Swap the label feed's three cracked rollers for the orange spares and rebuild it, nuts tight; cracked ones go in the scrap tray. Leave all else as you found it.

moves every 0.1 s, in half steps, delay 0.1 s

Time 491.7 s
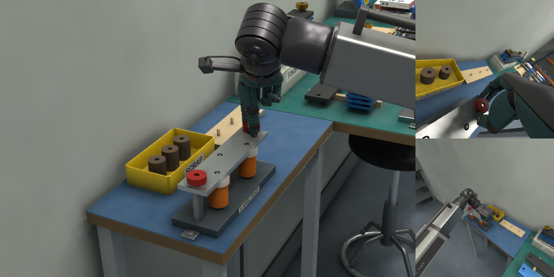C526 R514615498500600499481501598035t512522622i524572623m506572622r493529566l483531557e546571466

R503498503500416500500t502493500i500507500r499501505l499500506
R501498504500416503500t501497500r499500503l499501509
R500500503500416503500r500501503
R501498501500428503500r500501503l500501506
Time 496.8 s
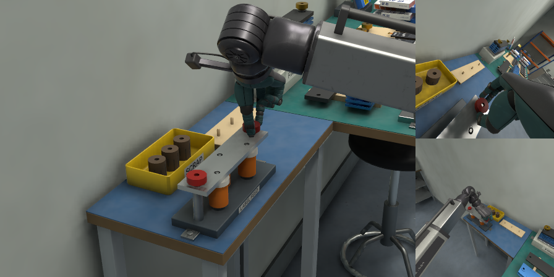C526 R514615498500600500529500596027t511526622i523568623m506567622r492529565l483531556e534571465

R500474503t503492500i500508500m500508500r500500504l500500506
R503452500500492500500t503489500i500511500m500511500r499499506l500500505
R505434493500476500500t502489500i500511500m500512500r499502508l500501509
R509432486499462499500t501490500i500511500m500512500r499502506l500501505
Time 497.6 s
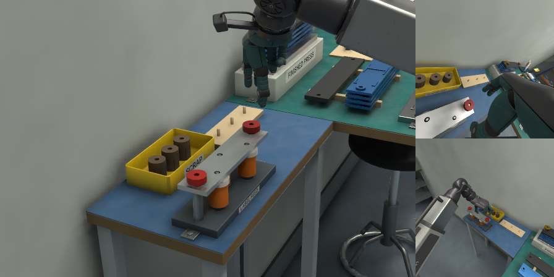C526 R518595493500600500479500598069t515505622i524590623m506590623r492531577l482531568e549554462

R513470478500442500500l500501502
R513470478499442501500
R514470480499442501500
R512470481500444500500l500501501
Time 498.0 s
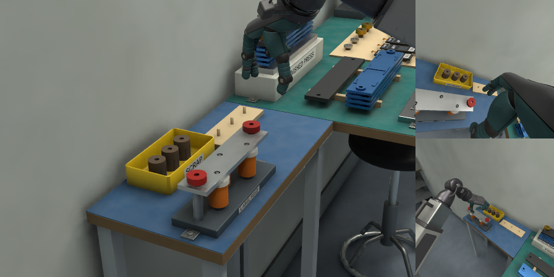C526 R520588487500600500438500579070t515505622i524590623m506590623r491531578l482531570e562549462

R512472481500446500500
R511478485499454501500l500501501
R508484491499468501500
R504490496500482500500
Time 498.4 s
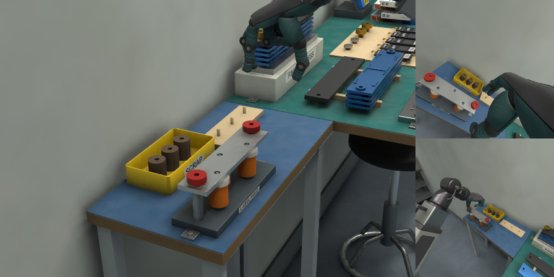C526 R523583483500600500415500553070t515505622i524590623m506590623r491531578l482532570e568546465

R503494500499490499500
hold
R500500503499498501500
hold
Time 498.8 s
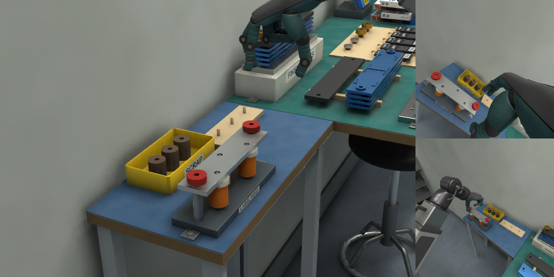C526 R523582483500600500413500548070t515505622i524590623m506590623r491531578l482532570e569545466

R501500501500500500500
hold
hold
hold
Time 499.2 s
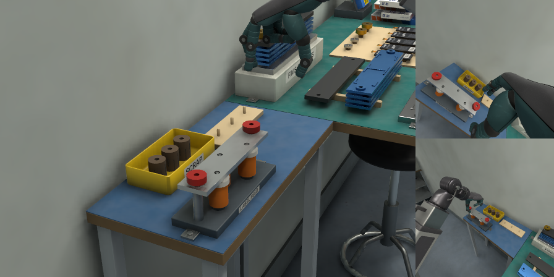C526 R523582483500600500413500549070t515505622i524590623m506590623r491531578l482532570e569545466

hold
hold
hold
hold
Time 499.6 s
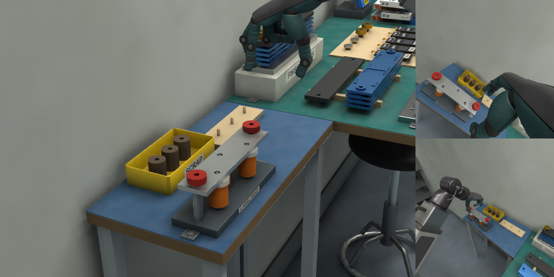C526 R523582483500600500413500549070t515505622i524590623m506590623r491531578l482532570e569545466

hold
hold
hold
hold
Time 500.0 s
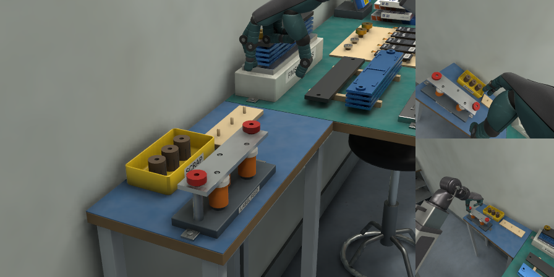C526 R523582483500600500413500549070t515505622i524590623m506590623r491531578l482532570e569545466

done
